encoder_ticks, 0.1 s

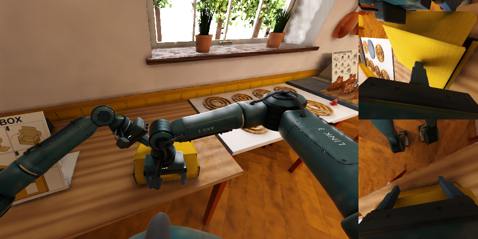R joints 89 15 -100 108 -90 81 -88, 343 3 80, -8 -1 -100, 1 100 -1, 100. L joints 55 35 -54 99 88 -74 51, 474 47 126, 2 -65 -76, 1 76 -65, 0. Torso joints 374. Base. Head -7 37. Camera 115 -11 516, 79 -10 -60, -12 -99 0
3057,2223,910,3272,1027,2965,1049,100,2675,2449,1433,3173,3045,1206,2623,0,374,0,0,2048,1966,2470

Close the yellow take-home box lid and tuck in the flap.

3071,2223,910,3253,1004,2965,1041,100,2687,2443,1436,3159,3052,1196,2620,0,374,0,0,2048,1967,2470
